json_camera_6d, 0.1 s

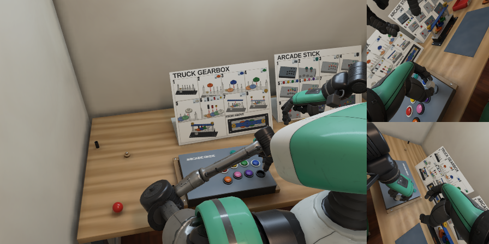R 353 5 844, 2 78 63, -74 -41 53, 45, tips 15 17 124, 24 76 126, 6 77 125, -10 40 66, -21 39 60. L 278 142 907, 3 78 63, -34 60 -72, 17, tips 15 -30 124, 24 -61 125, 7 -62 125, -10 -42 57, -22 -41 52. Base. Camera 789, -2 -78 -63
{"right": {"position": [0.353, 0.005, 0.844], "rotation": [-0.671, 0.477, -0.567, -0.741, -0.410, 0.532], "gripper": 0.045, "thumb": [0.015, 0.017, 0.124], "index": [0.024, 0.076, 0.126], "middle": [0.006, 0.077, 0.125], "ring": [-0.010, 0.040, 0.066], "little": [-0.021, 0.039, 0.060]}, "left": {"position": [0.278, 0.142, 0.907], "rotation": [0.940, 0.196, -0.280, -0.341, 0.599, -0.724], "gripper": 0.017, "thumb": [0.015, -0.030, 0.124], "index": [0.024, -0.061, 0.125], "middle": [0.007, -0.062, 0.125], "ring": [-0.010, -0.042, 0.057], "little": [-0.022, -0.041, 0.052]}, "base": [0.000, 0.000, 0.000]}

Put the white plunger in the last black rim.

{"right": {"position": [0.353, 0.005, 0.844], "rotation": [-0.671, 0.477, -0.567, -0.741, -0.409, 0.533], "gripper": 0.045, "thumb": [0.015, 0.017, 0.125], "index": [0.024, 0.076, 0.126], "middle": [0.006, 0.077, 0.125], "ring": [-0.010, 0.040, 0.065], "little": [-0.021, 0.039, 0.060]}, "left": {"position": [0.267, 0.152, 0.917], "rotation": [0.940, 0.197, -0.279, -0.341, 0.596, -0.727], "gripper": 0.002, "thumb": [0.016, -0.040, 0.121], "index": [0.023, -0.056, 0.124], "middle": [0.006, -0.058, 0.123], "ring": [-0.010, -0.042, 0.056], "little": [-0.022, -0.042, 0.051]}, "base": [0.000, 0.000, 0.000]}
